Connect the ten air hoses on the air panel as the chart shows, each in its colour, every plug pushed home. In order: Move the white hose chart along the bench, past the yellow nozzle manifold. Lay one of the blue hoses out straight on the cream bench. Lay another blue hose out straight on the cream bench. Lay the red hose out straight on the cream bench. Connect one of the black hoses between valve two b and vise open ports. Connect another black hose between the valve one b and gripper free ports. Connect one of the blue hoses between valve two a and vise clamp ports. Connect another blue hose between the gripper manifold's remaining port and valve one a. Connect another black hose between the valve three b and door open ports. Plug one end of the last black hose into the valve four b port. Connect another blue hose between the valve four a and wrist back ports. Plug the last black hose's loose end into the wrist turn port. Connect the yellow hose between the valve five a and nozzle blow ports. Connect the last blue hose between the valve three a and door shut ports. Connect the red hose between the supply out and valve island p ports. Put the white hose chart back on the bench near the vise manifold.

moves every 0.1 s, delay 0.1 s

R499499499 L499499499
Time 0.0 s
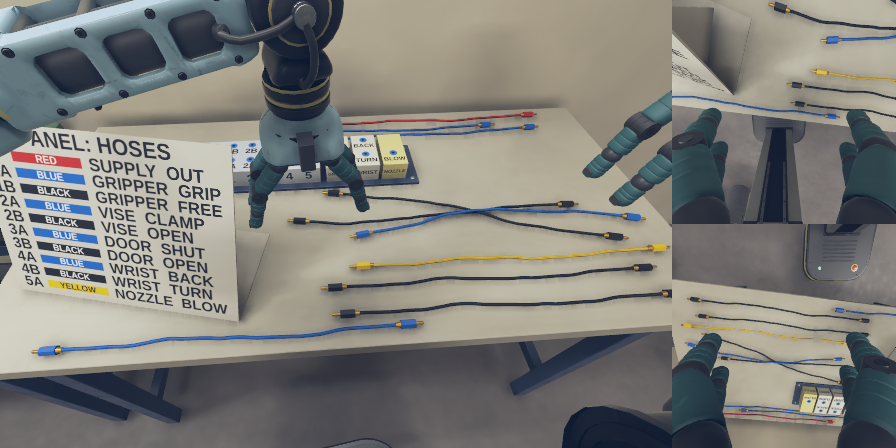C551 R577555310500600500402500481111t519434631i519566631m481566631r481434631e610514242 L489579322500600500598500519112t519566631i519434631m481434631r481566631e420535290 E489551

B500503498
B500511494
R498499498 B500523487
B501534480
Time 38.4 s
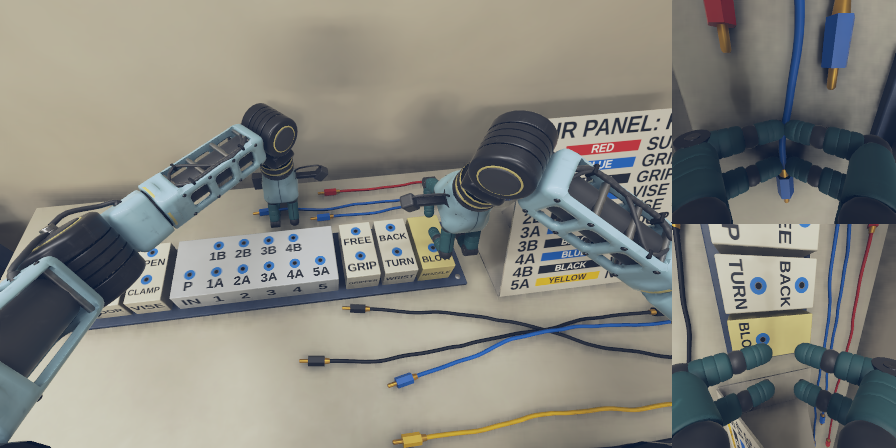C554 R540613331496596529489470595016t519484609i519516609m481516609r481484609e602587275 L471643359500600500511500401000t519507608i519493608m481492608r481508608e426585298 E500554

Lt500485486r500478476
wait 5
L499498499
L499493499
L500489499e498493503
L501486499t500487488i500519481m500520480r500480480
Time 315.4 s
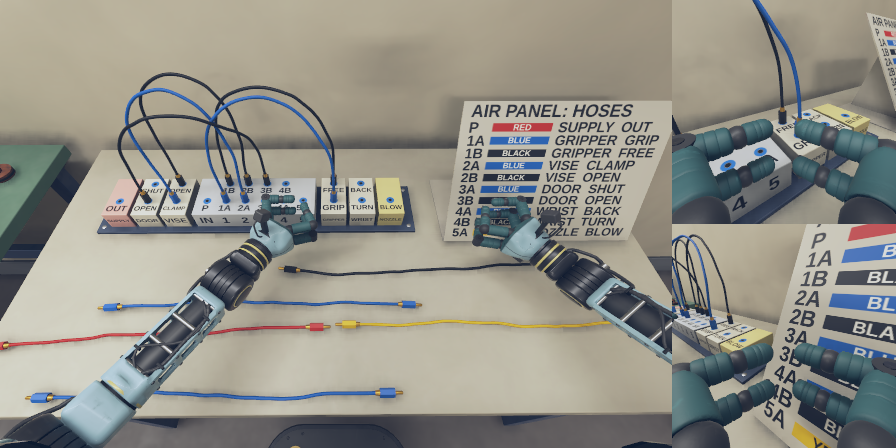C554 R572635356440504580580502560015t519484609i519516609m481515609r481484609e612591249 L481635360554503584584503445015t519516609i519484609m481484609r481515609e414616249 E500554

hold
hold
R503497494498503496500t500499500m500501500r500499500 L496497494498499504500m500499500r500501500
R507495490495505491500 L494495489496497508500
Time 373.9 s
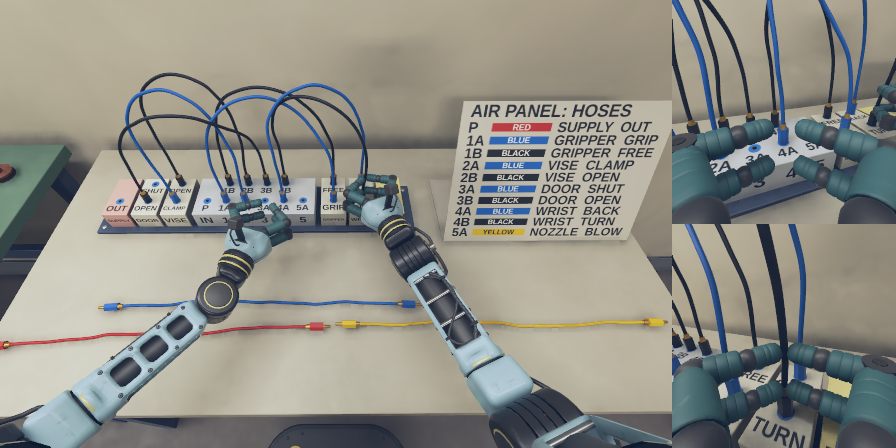C554 R512637377462504592592504538002t519491609i519510609m481509609r481492607e558619256 L464635359530504595595501470015t519516609i519484609m481484609r481516609e405613246 E500554

R503500495t500493500i500505500m500506500r500493501
R508499482i500505501m500506501r500494502
R515497466i500503500m500503500r500497501
R520495454i500501500m500501500
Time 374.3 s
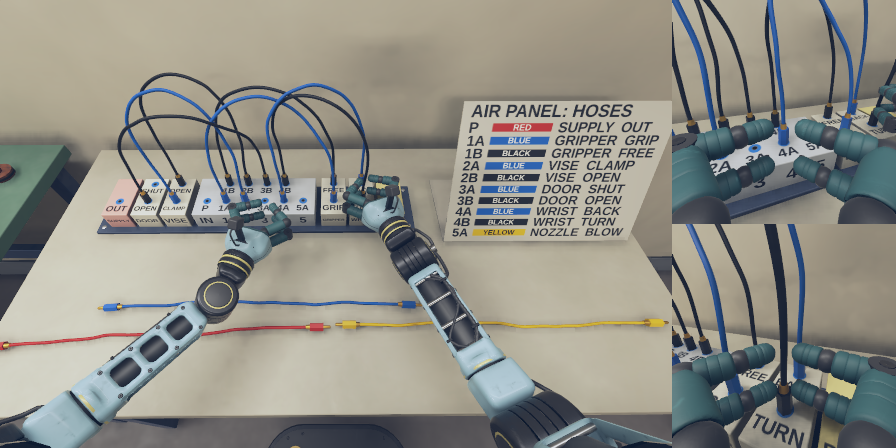C554 R513637375462504592592504538013t519485609i519515609m481515609r481486609e559619254 L464636359530504595595501470015t519516609i519484609m481484609r481516609e405613246 E500554

R521495451
R515496464
R508498480
hold
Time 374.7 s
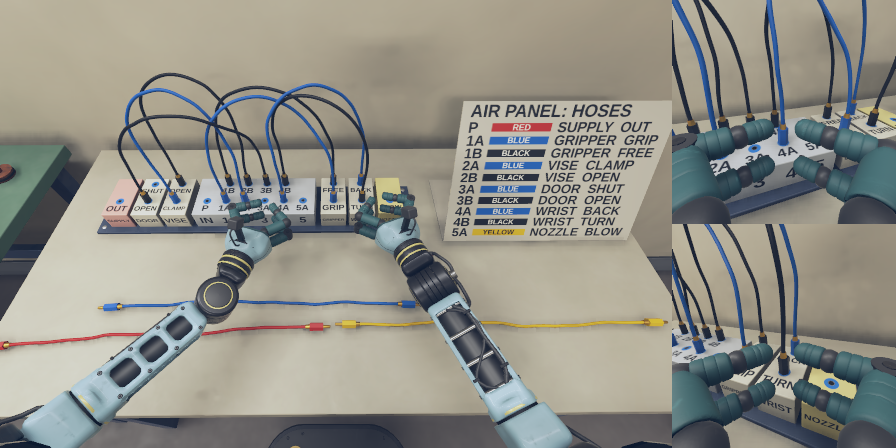C554 R519636362462505592593504538015t519484609i519516609m481516609r481485609e566621240 L464635359530504595595501470015t519516609i519484609m481484609r481516609e405613246 E500554

hold
hold
hold
hold
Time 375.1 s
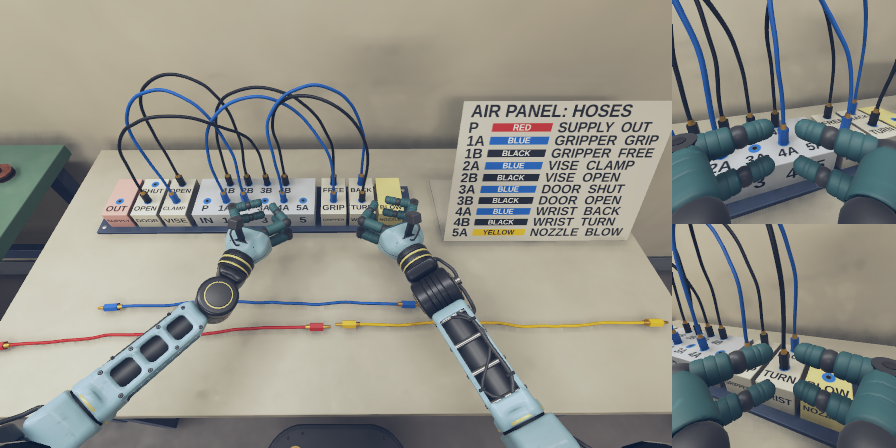C554 R519635360462504592592504538015t519484609i519516609m481516609r481485609e567620238 L464636359530504595595501470015t519516609i519484609m481484609r481516609e405613246 E500554

hold
R501500499
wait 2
R504498492498501496500i500501500m500501500r500499500 L499497493500504502500i500499500
R507496487495503491500 L497496488500508504500
R509495485491504486500e524495494 L497495487501512505500
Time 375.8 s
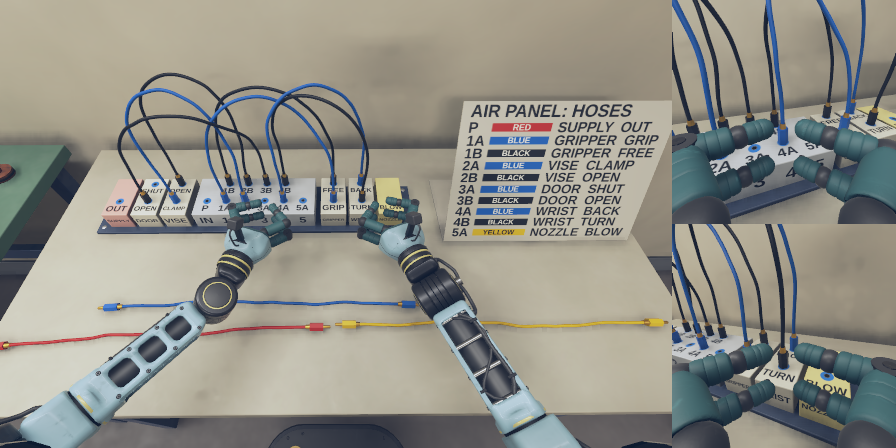C554 R520635359463506593593503537016t519484609i519516609m481516609r481484609e567620238 L464635358532504595595502468015t519516609i519484609m481484609r481516609e405612246 E500554

R509495488489504482500 L499497489501514506500m500499500
R512497492488503480500 L501498492501515506500
R516498493487502479500 L503499494501515506500
R520499492487501479500 L505500492500515506500
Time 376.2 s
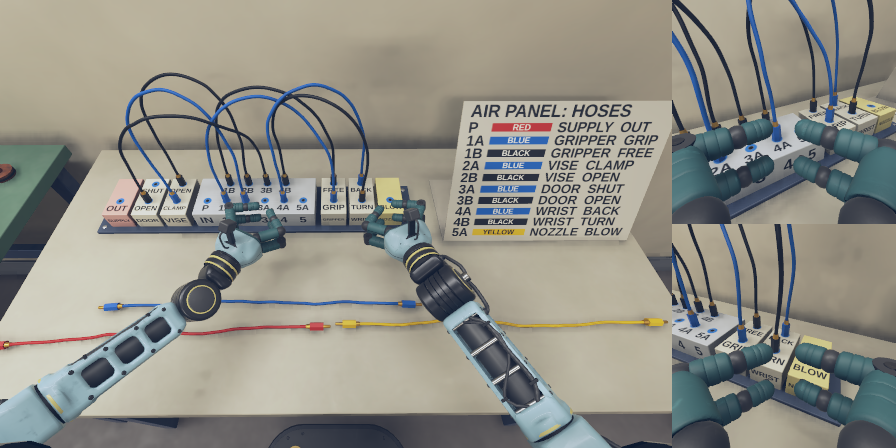C554 R523635356469524592593489534016t519484609i519517609m481517609r481484609e576618237 L464634355545505589589508454016t519516609i519484609m481484609r481516609e397607247 E500554

R523499489486499479500 L505500490499515506500
R526499488486498479500 L506499488498514506500
R530499487486496479500 L507499487498514506500
R534500486486495479500 L509499486497513506500
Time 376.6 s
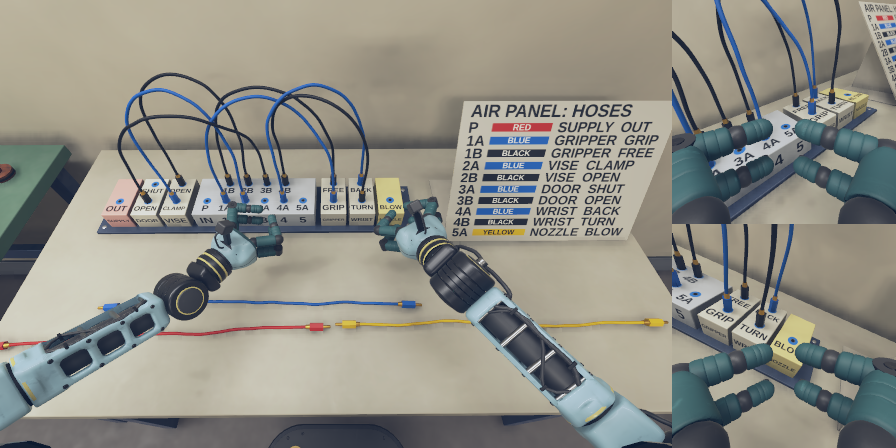C554 R531635352477544587589473537016t519484609i519517609m481517609r481484609e589613243 L466634352558510581580513441016t519516609i519484609m481483609r481516609e390600253 E500554

R538500485486493480500 L511499485496513506500
R543501483485492481500 L513499483495513507500
R548500482485491482500e544455508 L514498482495513507500
R553501480485490483500e544448505 L515499480494512508500
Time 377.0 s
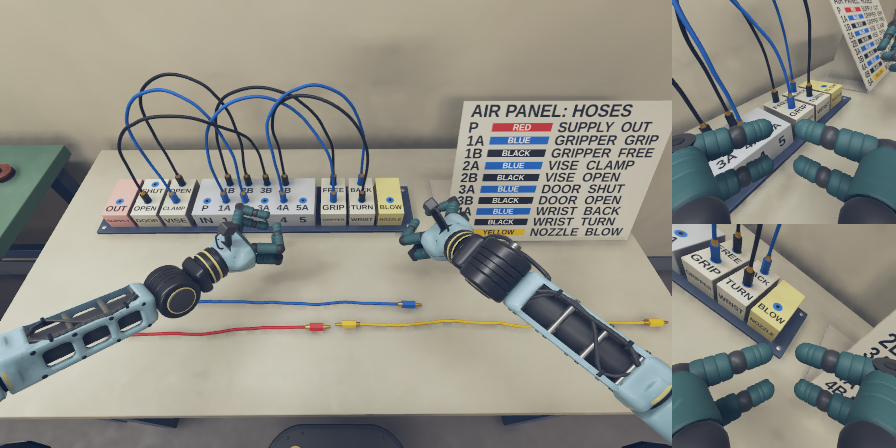C554 R543636347482561577578461549016t519484609i519517609m481517609r481484609e602603246 L469635347568517571569516430016t519516609i519484609m481483609r481516609e385593257 E500554

R557501479484489483500 L516499478493512509500
R560502478484488484500 L519500476491511510500
R562502477484487485500 L521500475490511511500
R564503476484486486500 L523502474489511513500
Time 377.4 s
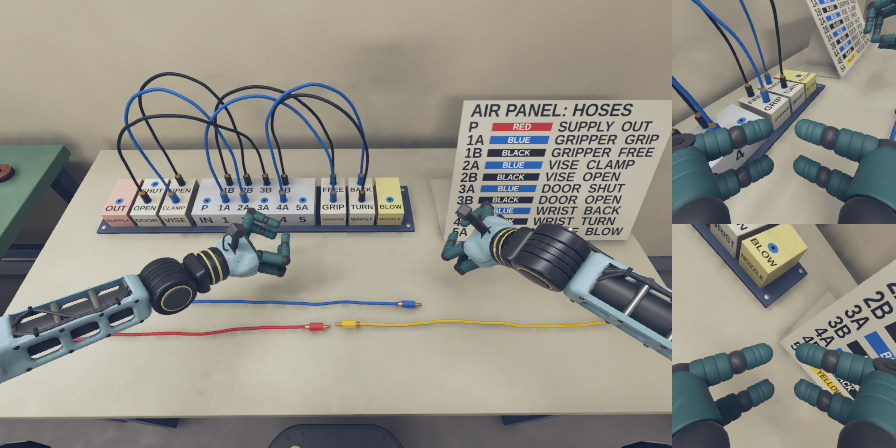C554 R561636339487576563563457565016t519484609i519517609m481517609r481484609e615585247 L474635340574530560558516420016t519516609i519484609m481483609r481516609e382588259 E500554

R565504475484486487500 L525502473489511514500
R566504475484486489500 L526504473488511516500
R567505475484487490500 L527504473488510517500
R566506475485487491500 L529505474487509518500
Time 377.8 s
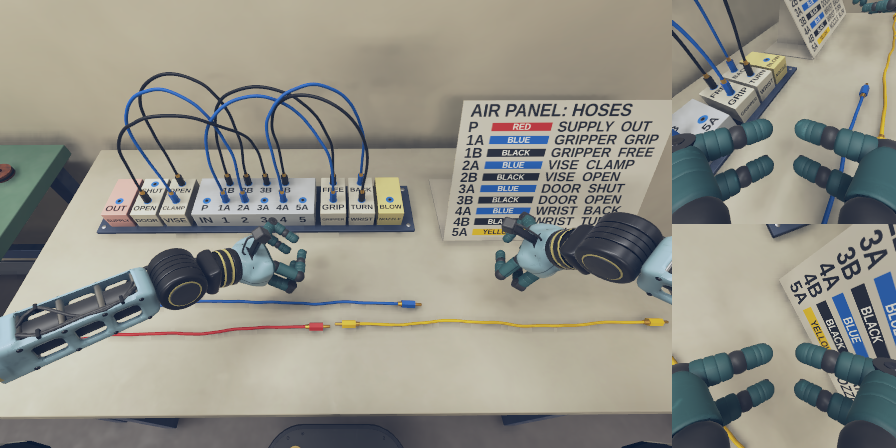C554 R582639331490588547546462581016t519484609i519517609m481517609r481484609e623564244 L482637332574548546546514412016t519516609i519484609m481483609r481516609e384590259 E500554

R566507474486487492500 L530507473487508519500
R565508474487487493500 L531509473487508521500
R564509474487488494500 L532510473488508522500
R562510474488489495500 L533511474489507522500
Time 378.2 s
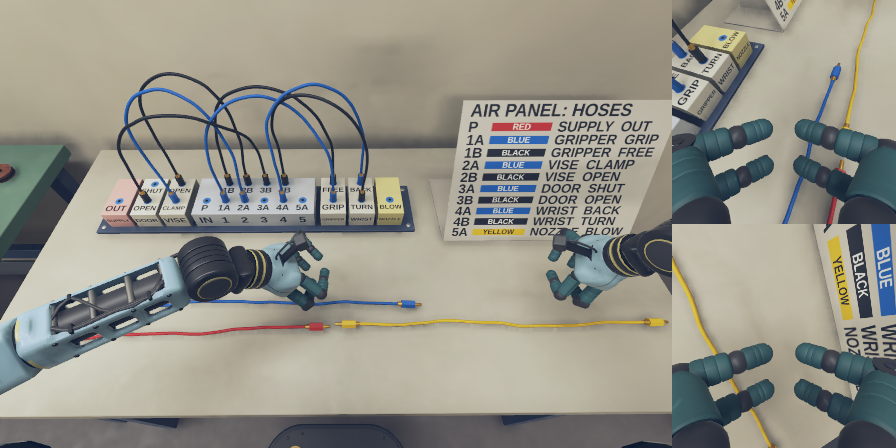C554 R603641322492595531530473591016t519484609i519517609m481517609r481484609e624549242 L492640323565569532535510407016t519516609i519484609m481483609r481516609e390595264 E500554

R560511474489490496500 L533511474490507523500e544514534
R557511475490490496500 L532511475492507523500e548511535
R553511476490490497500 L531511476493507524500
R547510479491491497500 L528511478494507524500
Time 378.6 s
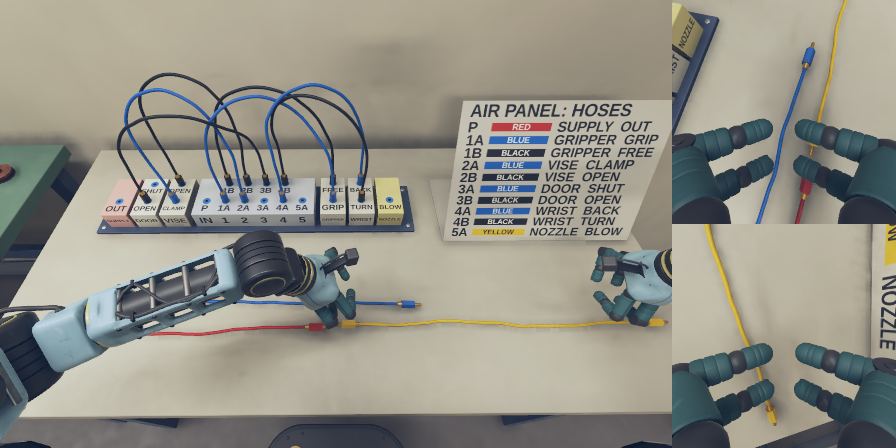C554 R622646313493598518519484597016t519484609i519517609m481517609r481484609e624546242 L502644314547586519525508403016t519516609i519484609m481483609r481516609e403600274 E500554

R542509480492491497500 L525510480494508524500
R536508483492492497500 L522508483495509523500
R531508485493492497500 L519508485495510523500
R523507488493493496500 L515507488494510522500
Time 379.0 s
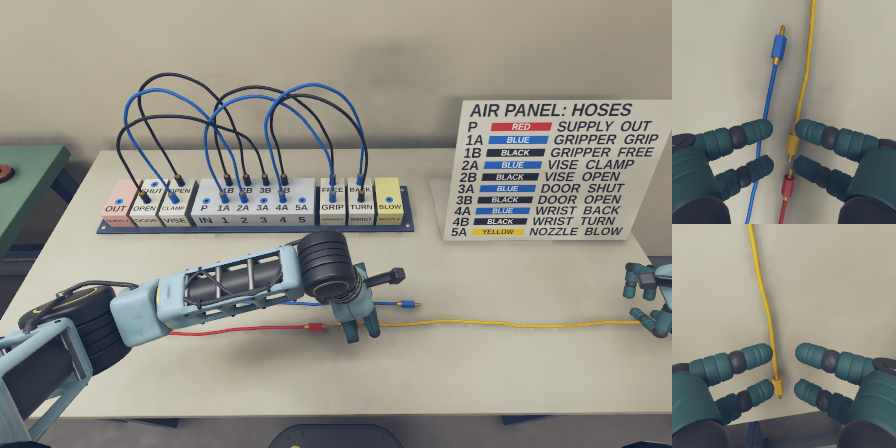C554 R636649307494599508508492599016t519484609i519517609m481517609r481484609e624549242 L510648308524596510514507401016t519516609i519484609m481483609r481516609e420602283 E500554

R518508491494494495500 L511508491493511520500
R510513494495496495500 L507513495494509516500
R504519497497497496500 L503519497495507511500
R501517498 L501517498497504506500
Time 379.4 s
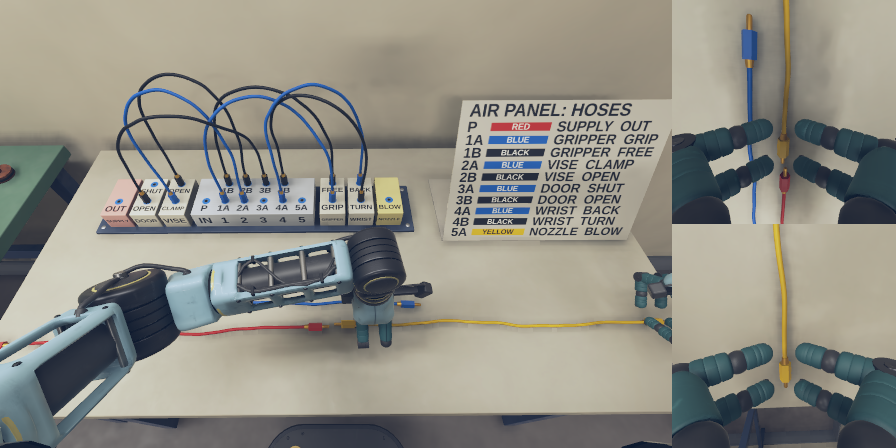C554 R642652305498600501502499600016t519484609i519517609m481517609r481484609e623554242 L513652305504600502502502400016t519516609i519484609m481483609r481516609e435600288 E500554

hold
hold
hold
L499500499500500500500
hold
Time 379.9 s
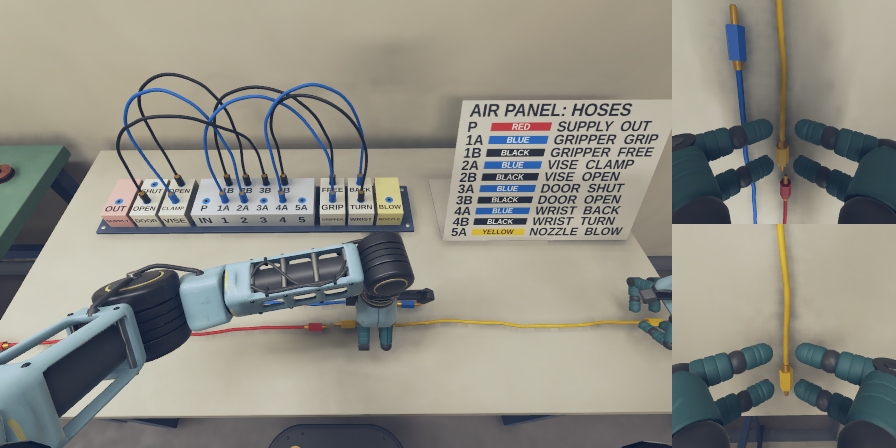C554 R642656304499600500501500600016t519484609i519517609m481517609r481484609e623559243 L513655305500600500499500400016t519516609i519484609m481483609r481516609e438600288 E500554

hold
hold
hold
R497498499 L498500499
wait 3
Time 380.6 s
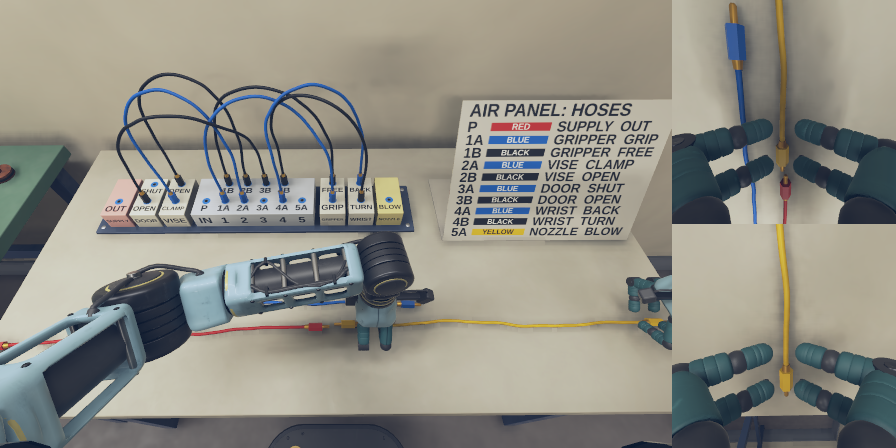C554 R642656304499600501501499600016t519484609i519517609m481517609r481484609e623558243 L513655305500600500499500400016t519516609i519484609m481483609r481516609e438600288 E500554

hold
R499506500500500499500 L499507500
R499513501 L499516501
R498519501499501499500 L499522501
R499521501 L499523500
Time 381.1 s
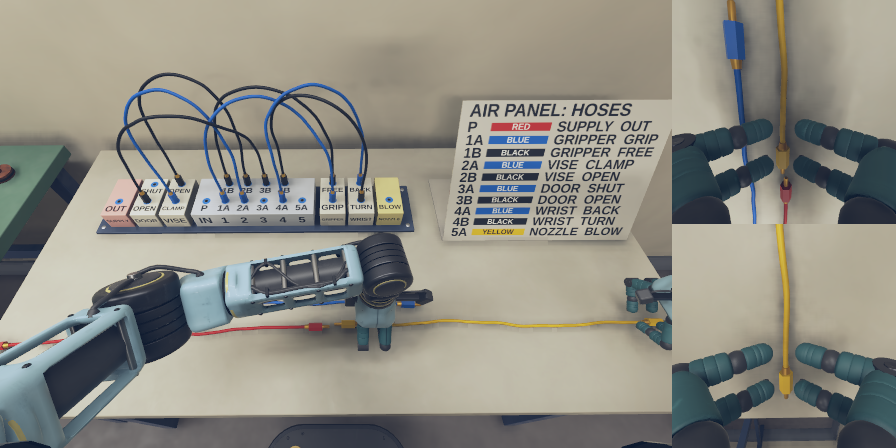C554 R642658305500600500501500600016t519484609i519517609m481517609r481484609e623560243 L513657305500600500499500400016t519516609i519484609m481483609r481516609e439601288 E500554

R499518500 L499519500
R499514499 L498514499
L499508499
hold
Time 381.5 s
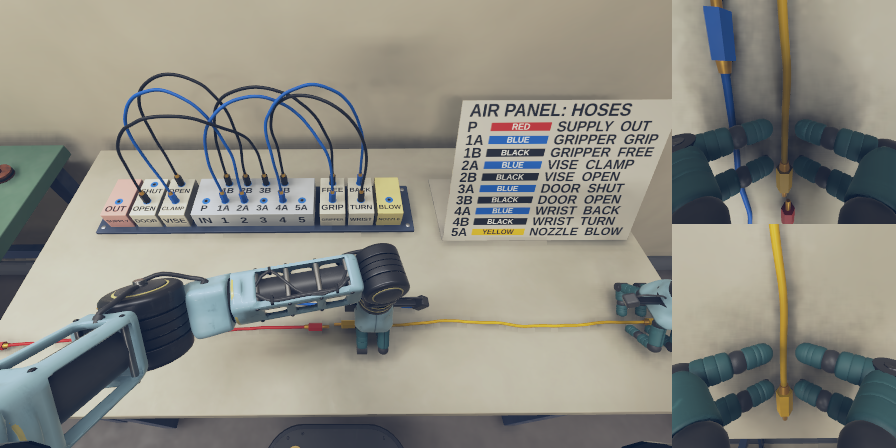C554 R642664305500600499502501600016t519484609i519517609m481517609r481484609e622567244 L513664306500600500499500400016t519516609i519484609m481483609r481516609e439602286 E500554

hold
R499501499 Lt500501500
hold
Ri500500501m500500501 Lm500500501
Rt500504501i500495501m500495501r500505501 L499501499t500496500i500505500m500505500r500495500
hold
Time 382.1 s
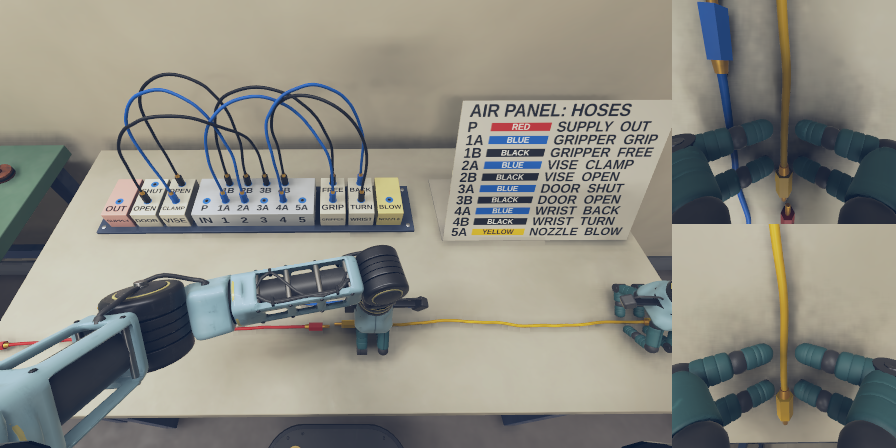C554 R642665305500600500502500600016t519484609i519516609m481516609r481484609e622568244 L513665306500600500499500400016t519516609i519484609m481484609r481516609e440602286 E500554

Rt500505500i500495500m500495500r500505500 Lt500496500
Rt500505500i500495500m500495500r500505500 Lt500496501i500504501m500504501r500496501
Rt500505500i500495500m500495500r500505500 Lt500496501i500504501m500504501r500496501
Rt500505500i500495500m500501500r500499500 Lt500496501i500504501m500499501r500500501
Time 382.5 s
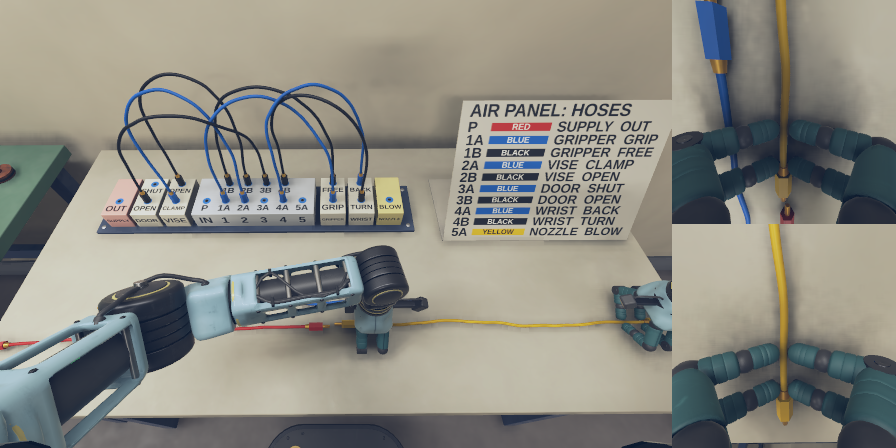C554 R642665305500600500502500600004t519490609i519510609m481511609r481489609e622568244 L513665306500600500499500400006t519511608i519489608m481489608r481511608e440602286 E500554

Rt500505500i500495500m500501500r500499500 Lt500495500i500505500r500501500
Rt500502498i500497498m500497498r500503498 Lt500495500i500505500
Rt500504496i500493495m500491495r500508495 Lt500498498i500503498m500504498r500496498
Rt500507494i500489491m500488492r500512492 L499502500500500500500t500496496i500508494m500509495r500491495
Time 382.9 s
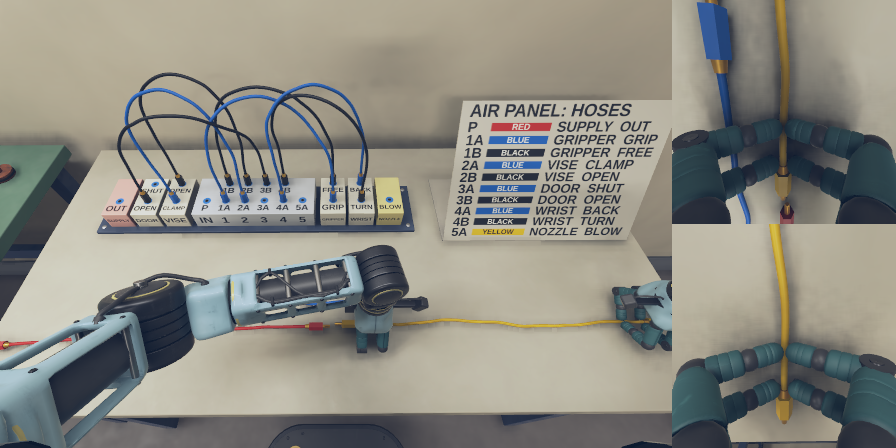C554 R642664305500600500502500600001t519492610i519509610m481511609r481489609e622568244 L513664306500600500499500400001t519508610i519491610m481488610r481511609e440602287 E500554

Ri500489492m500488492r500512492 Lt500493494i500512491m500513492r500488492
Rt500507495 Lt500492494i500512491m500512492r500489492
hold
Li500511492
hold
